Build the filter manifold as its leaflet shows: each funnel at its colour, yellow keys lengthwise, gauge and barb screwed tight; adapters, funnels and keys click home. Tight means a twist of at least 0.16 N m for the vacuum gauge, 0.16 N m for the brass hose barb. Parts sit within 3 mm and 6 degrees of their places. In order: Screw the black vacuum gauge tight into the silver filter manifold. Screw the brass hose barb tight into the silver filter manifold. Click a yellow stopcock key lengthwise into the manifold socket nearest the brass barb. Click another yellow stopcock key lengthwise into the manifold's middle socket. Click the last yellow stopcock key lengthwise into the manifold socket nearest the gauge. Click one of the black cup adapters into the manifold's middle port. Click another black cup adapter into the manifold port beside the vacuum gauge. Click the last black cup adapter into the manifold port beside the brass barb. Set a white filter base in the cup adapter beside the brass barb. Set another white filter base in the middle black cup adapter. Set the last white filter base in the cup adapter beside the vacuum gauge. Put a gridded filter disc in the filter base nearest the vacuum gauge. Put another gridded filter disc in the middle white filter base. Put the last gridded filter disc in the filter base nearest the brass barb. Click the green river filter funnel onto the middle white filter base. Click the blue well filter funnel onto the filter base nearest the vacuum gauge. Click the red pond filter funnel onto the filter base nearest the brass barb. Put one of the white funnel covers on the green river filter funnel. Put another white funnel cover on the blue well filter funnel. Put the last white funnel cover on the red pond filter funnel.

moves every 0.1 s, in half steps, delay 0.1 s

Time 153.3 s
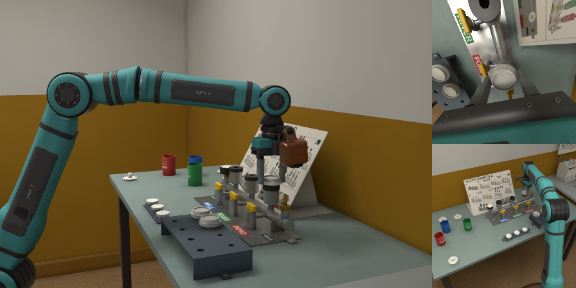C510 R541577553499600500593500536056

R499496502
hold
hold
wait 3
R497498501500500500519
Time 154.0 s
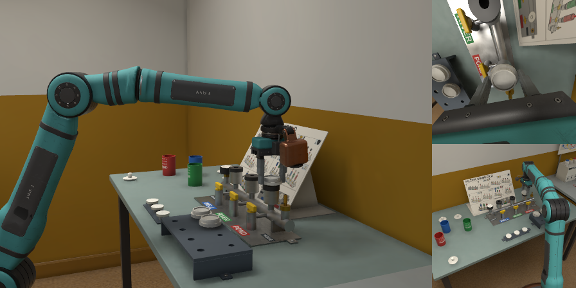C510 R541577553499600500593501536056

hold
hold
hold
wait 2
R497470501499500497500
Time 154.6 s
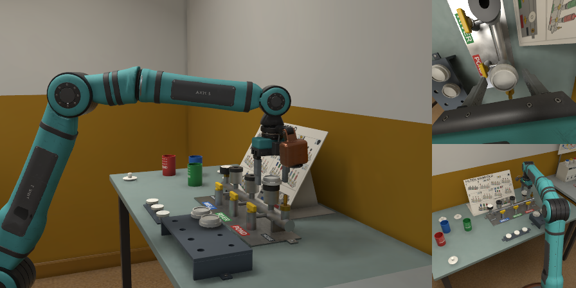C510 R541577553499600500593501536075

R496444500
R488426493
R475434487
R455460471
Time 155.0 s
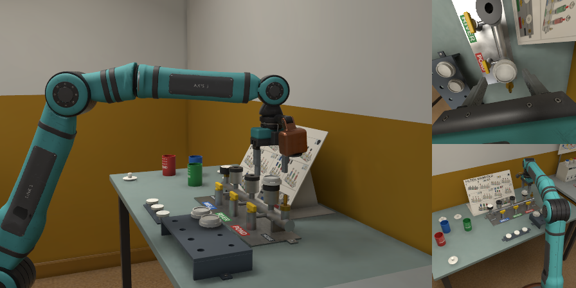C510 R539567552500600500593500536075

R435488457
R416514445
R406528439
R401536434
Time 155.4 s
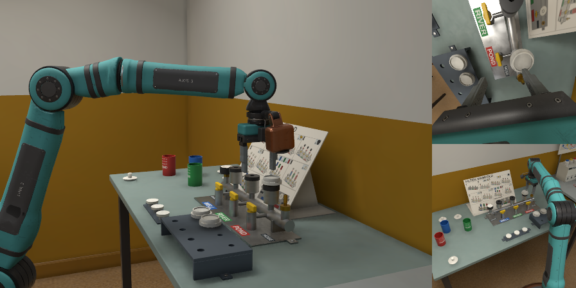C510 R527568543500600500593500536075

R401540434
R401544434
R402546437
R409548441
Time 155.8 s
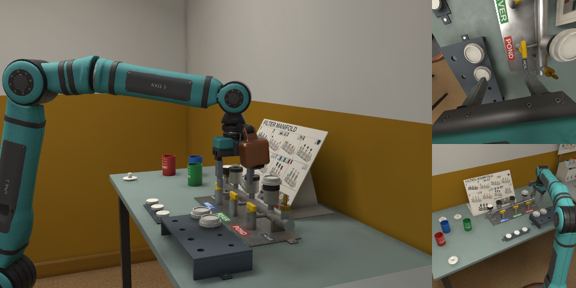C510 R510576532500600500593500536075

R420546447
R439546462
R459540475
R479526488
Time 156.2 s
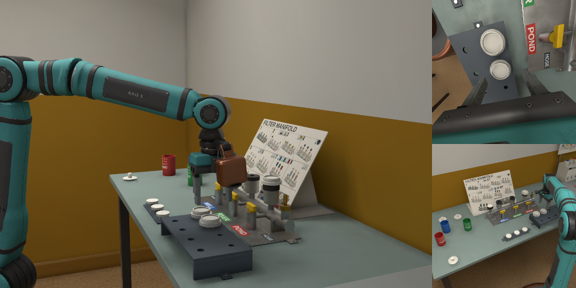C510 R498585524500600500593499536075

hold
hold
hold
R499522502
R499544502
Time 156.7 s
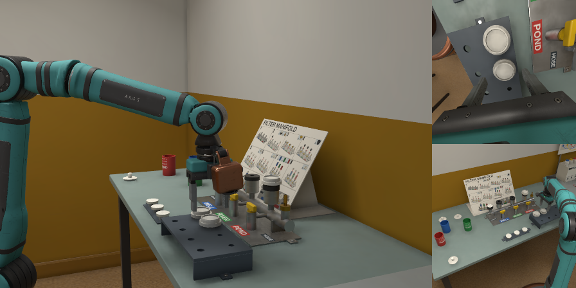C510 R497586523500600500593500536075

R499556502
R497546501
R497526501
hold
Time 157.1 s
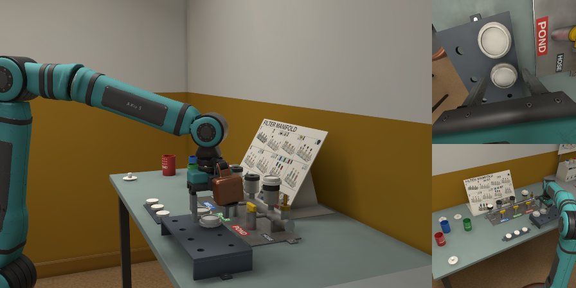C510 R497595523500600500593500536075

hold
hold
R499496502500500500477
hold
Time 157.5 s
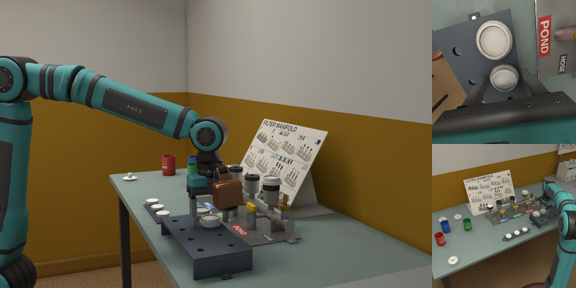C510 R497596523500600500593500536067

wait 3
R497498501500500500494
hold
hold
R497468501
R499436502
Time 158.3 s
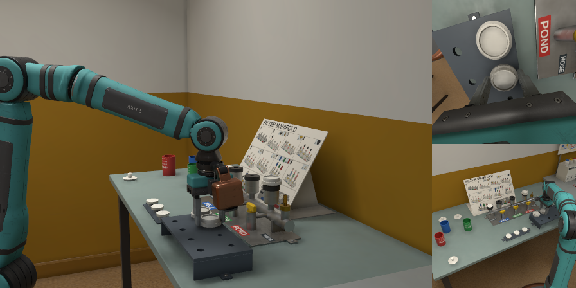C510 R497596523500600500593500536056

R501402507
R507392517
R522406544
R537428573
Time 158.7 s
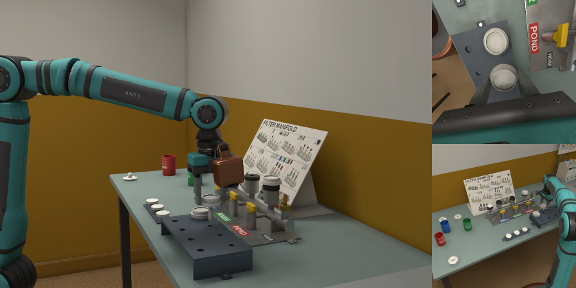C510 R499578526500600500593500536056

R551448599
R558456611
R559458617501500498500
R561460618
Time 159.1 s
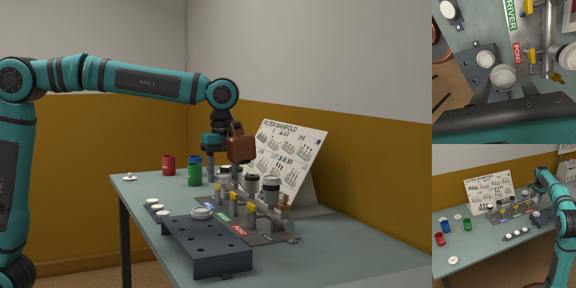C510 R509570544500600499593500536056

R561460618
R561462618
R561462618
R558464614
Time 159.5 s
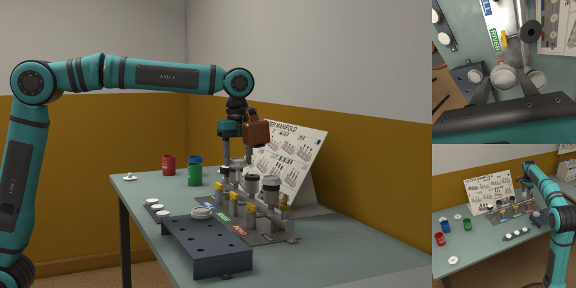C510 R520564564500600499593500536056

R553474602
R544488586
R531512560
R517528536
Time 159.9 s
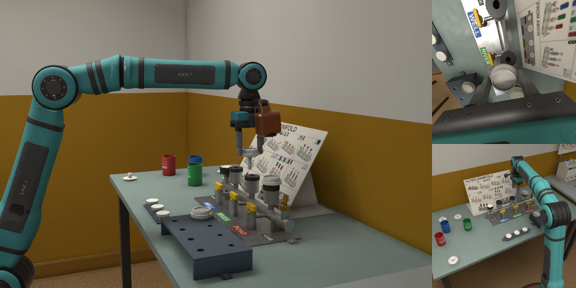C510 R528561581500600500593500536056

R507528517
hold
hold
R498498499
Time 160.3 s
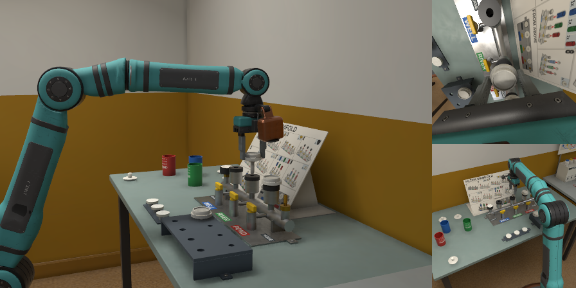C510 R530565583500600500593500536056

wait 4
R496498498
hold
hold
R498496499
hold
hold
R497498501
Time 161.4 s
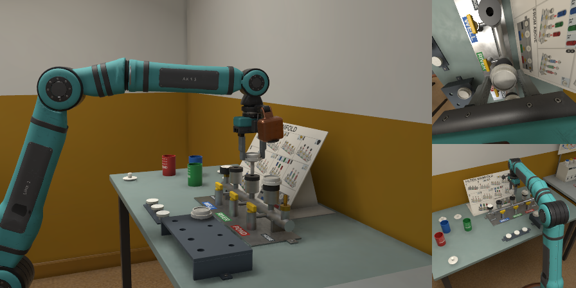C510 R530565582500600500593500536056

R499502502
R499506502
R499508502
R497510501
R497510501
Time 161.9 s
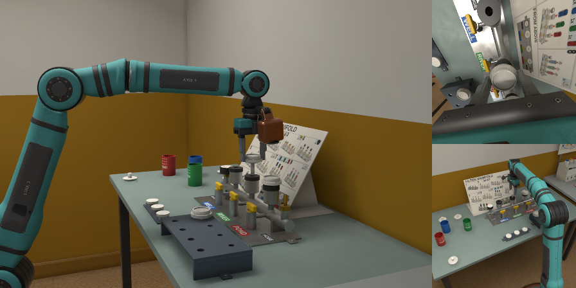C510 R530567583500600500593500536056

R498512499
R498512499
R498512499
R497510501
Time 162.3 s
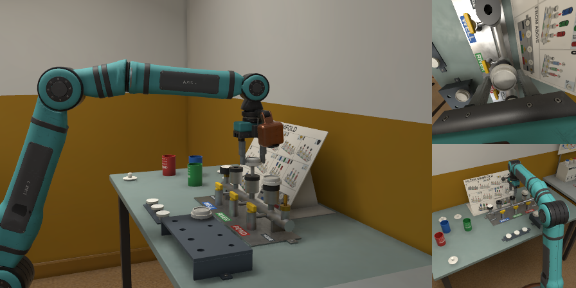C510 R530570583500600500593500536056

R497510501
R497512501
R498512499
R498512499
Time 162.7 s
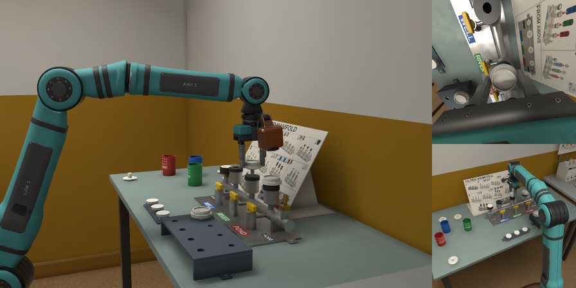C510 R530572583500600500593500536056

R498510499
R497512501
R497510501
R497512501
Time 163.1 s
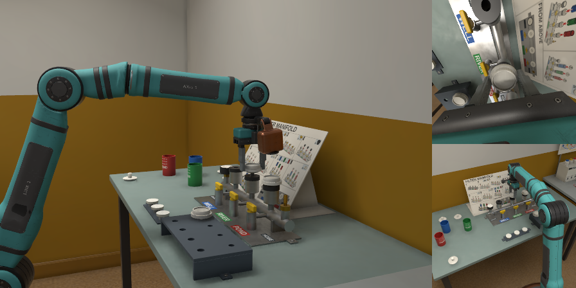C510 R530575583500600500593500536056

R498510499
R498512499
R498512499
R497510501
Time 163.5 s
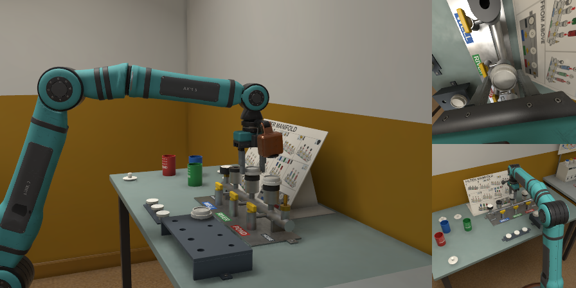C510 R529577582500600500593500536056

R498498499
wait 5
R497498501500500500519
hold
hold
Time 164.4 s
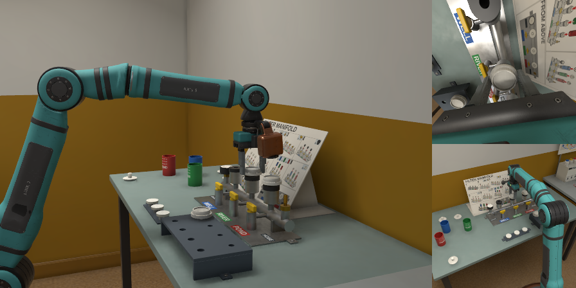C510 R529577582500600500593500536074

hold
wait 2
R498468499
R496442498
R488426489
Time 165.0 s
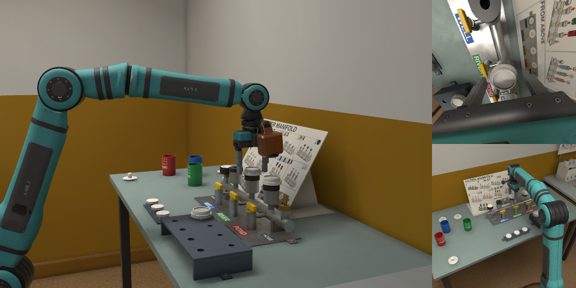C510 R529571582500600500593500536075

R479436477
R459466455
R442496436
R425522420
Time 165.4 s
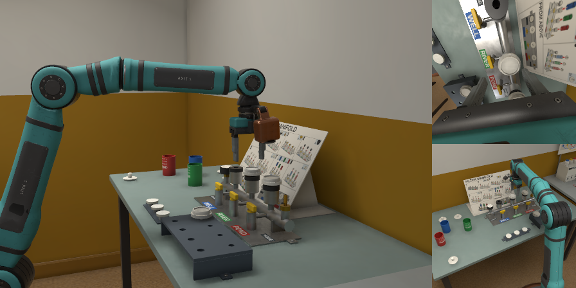C510 R524566576500600500593500536075

R418532412
R416538408
R416540408
R416542408
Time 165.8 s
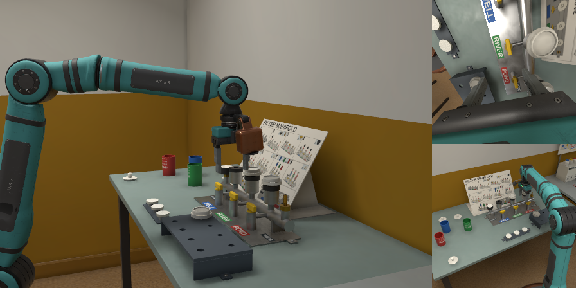C510 R510573560500600501593499536075

R415542410
R420542413
R428542424
R445544442
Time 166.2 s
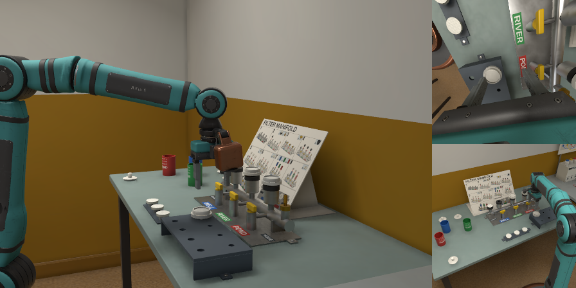C510 R496580545501600501593499536075

R464542462
R481528480
hold
hold
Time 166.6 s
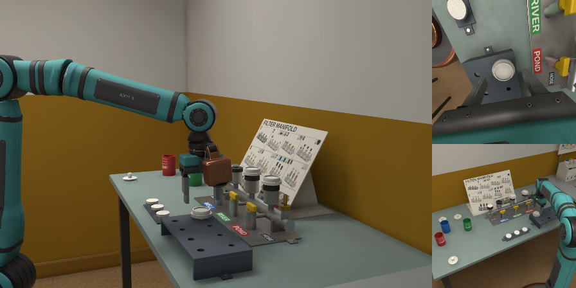C510 R491586540500600500593500536075

hold
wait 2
R497522501
R497544501
R498556499
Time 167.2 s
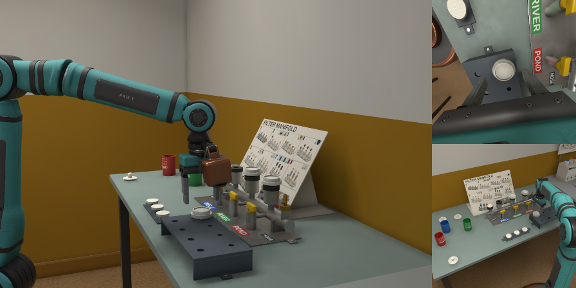C510 R491588540500600500593500536075

R498546499
R497526501
R497512501
hold
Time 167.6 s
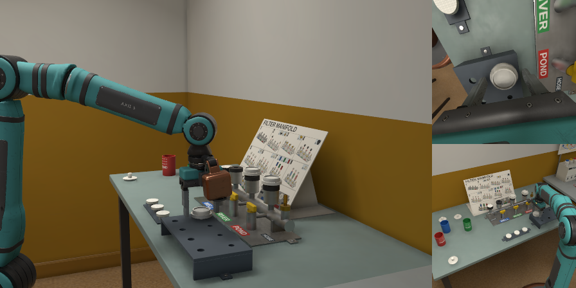C510 R491596539500600500593500536075

hold
hold
R499496502500500500477
hold
hold
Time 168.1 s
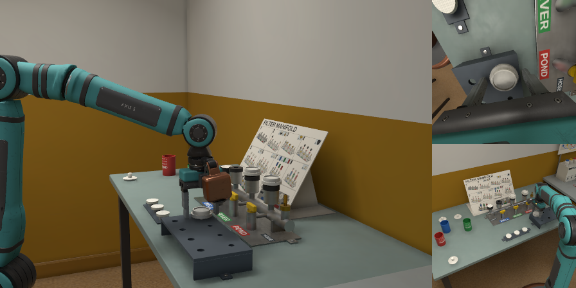C510 R491596540500600500593500536063

R497498501
hold
R497498501500500500494
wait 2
R498468499
R499438502
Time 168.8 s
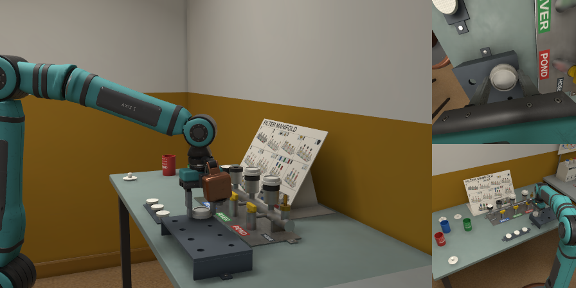C510 R491595540500600500593500536056

R500406504
R503396515
R514408542
R524428573
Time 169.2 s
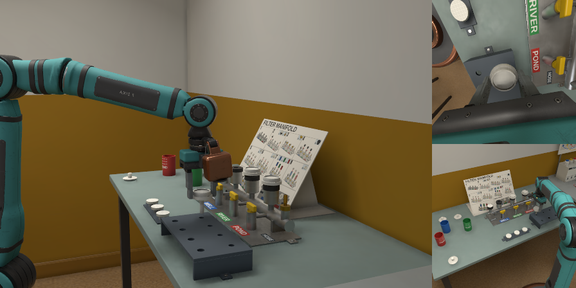C510 R492579542500600500593500536056

R536450602
R541460616
R543464622
R545466623
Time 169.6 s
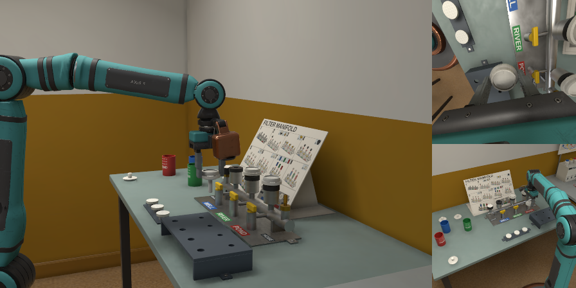C510 R499571561500600499593500536056

R543466622
R544466624
R544466624
R544466624
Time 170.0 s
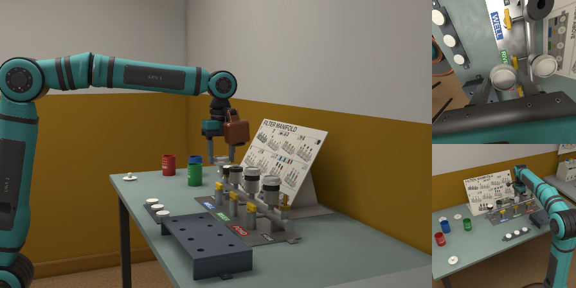C510 R507566582500600499593500536056

R543468622
R542470619
R538480605
R532494591
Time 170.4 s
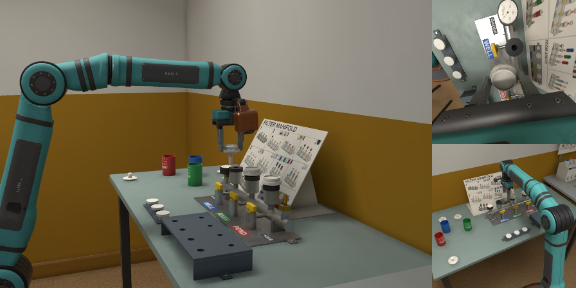C510 R515561603500600499593500536056

R521516562
R512530536
R504526514
hold
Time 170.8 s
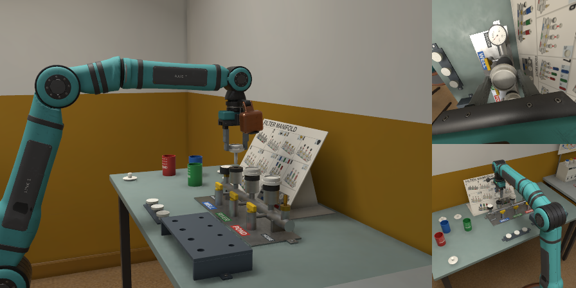C510 R518565612500600500593500536056

hold
R498498499
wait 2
R498500499
R498504499
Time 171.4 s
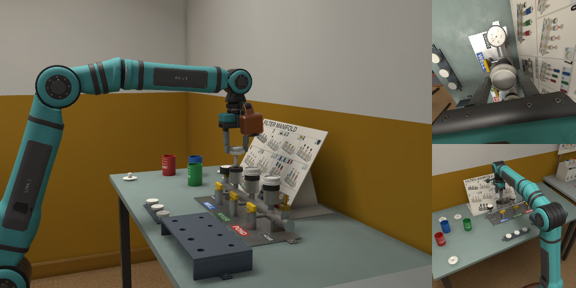C510 R518565612500600500593500536056

R498508499
R498510499
R498510499
R498512499
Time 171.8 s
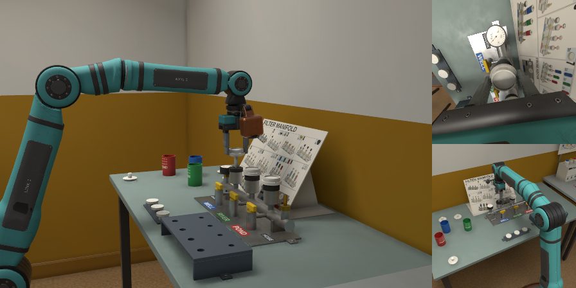C510 R518567612500600500593500536056

R498512499
R498512499
R498510499
R498510499
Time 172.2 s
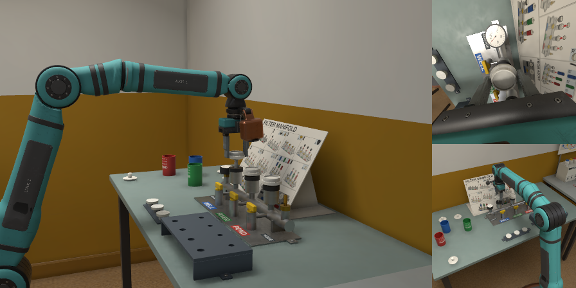C510 R518570612500600500593500536056

R498510499
R498512499
R498512499
R498512499
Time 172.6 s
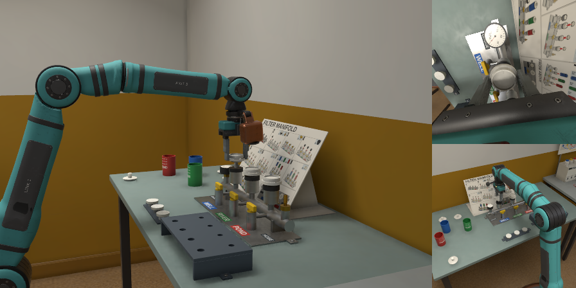C510 R518572612500600500593500536056

R498512499
R498512499
R498512499
R498510499
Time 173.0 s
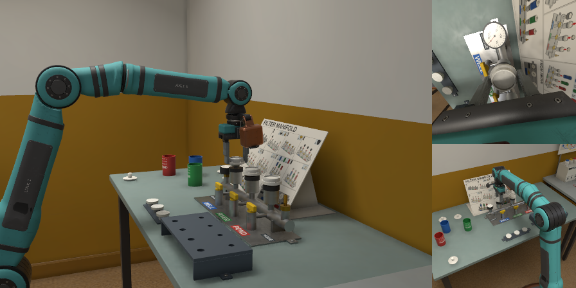C510 R518575612500600500593500536056

R498510499
R498510499
R498512499
R498510499
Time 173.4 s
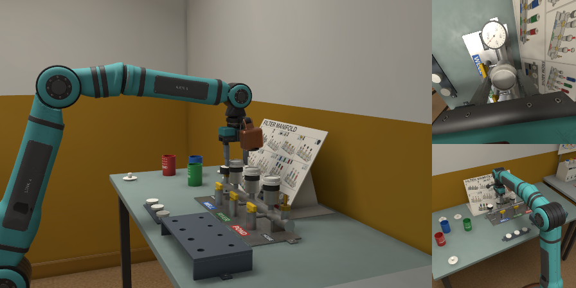C510 R518577612500600500593500536056

R498498499
hold
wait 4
R498498499500500500519
hold
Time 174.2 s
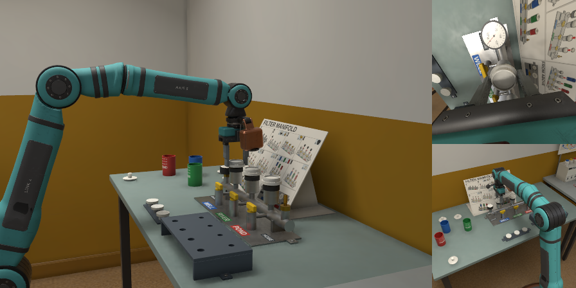C510 R518577612500600500593500536071

hold
hold
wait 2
R496468498
R494440499
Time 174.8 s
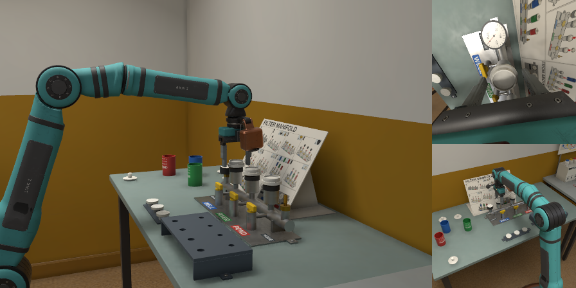C510 R518576612500600500593500536075

R481424497
R462436495
R431468489
R403498486
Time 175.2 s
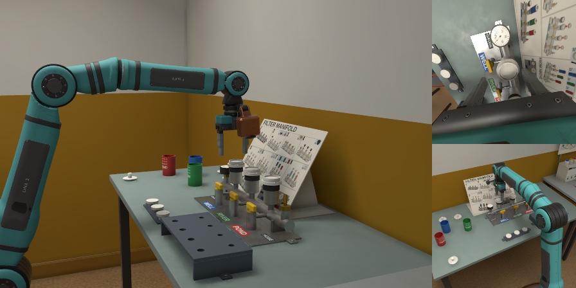C510 R513565611500600500593500536075

R382526483
R375542482
R374554481
R375560482499500502500
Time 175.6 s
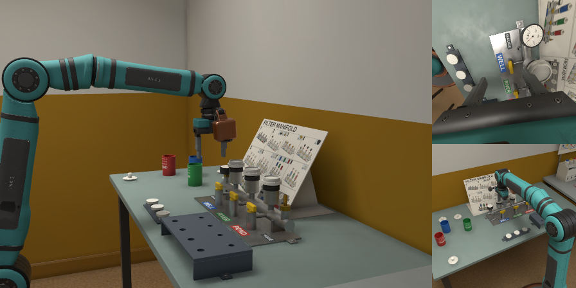C510 R492572608500600500593500536075

R374560484
R377560483
R377562483
R377562483
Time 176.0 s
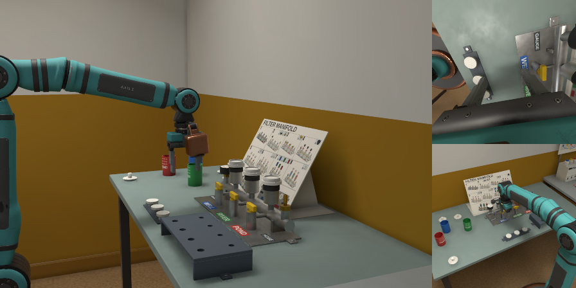C510 R470583605500600500593500536075

R383562484
R394560485
R418556487
R445548493
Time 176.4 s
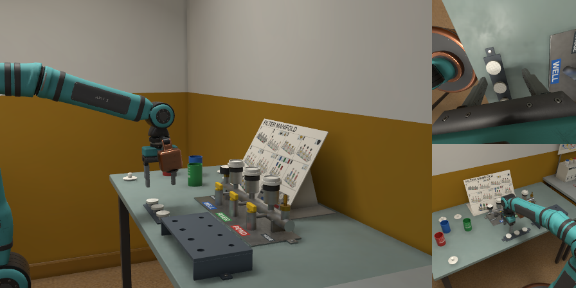C510 R452594603500600500593500536075

R471530495
hold
hold
R498498499
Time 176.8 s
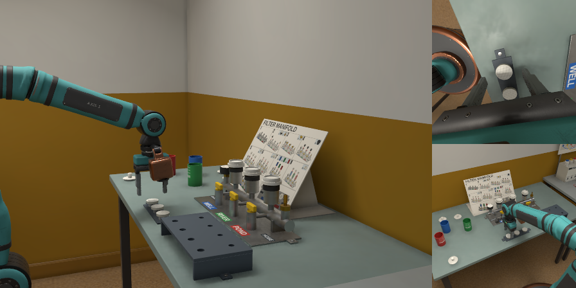C510 R448599602500600500593500536075

hold
R498500499500500500482
R498512499
R498528499
R498534499
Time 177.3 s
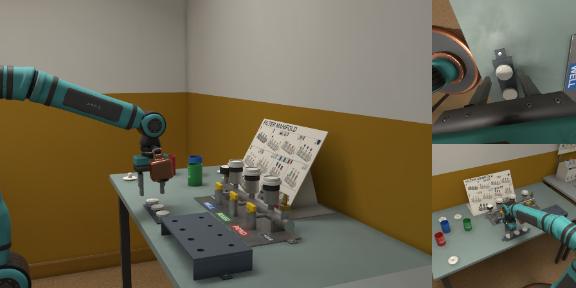C510 R448601602499600500593501536057

R498530499
R498516499
R498506499
hold
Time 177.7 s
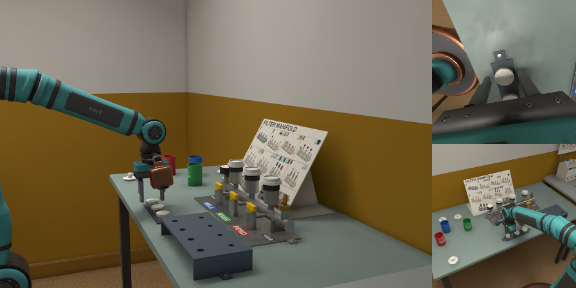C510 R448605602499600500593501536057

hold
hold
R498498499500500500478
hold
hold
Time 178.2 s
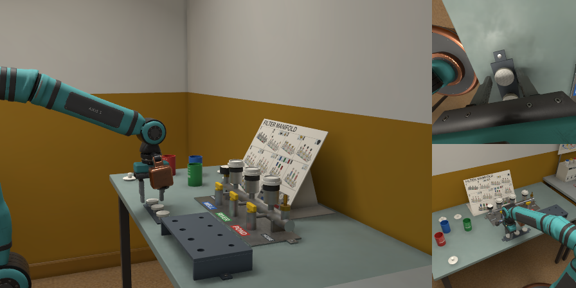C510 R448605602499600500593501536039

hold
hold
R500498500500500500495
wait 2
R498498499
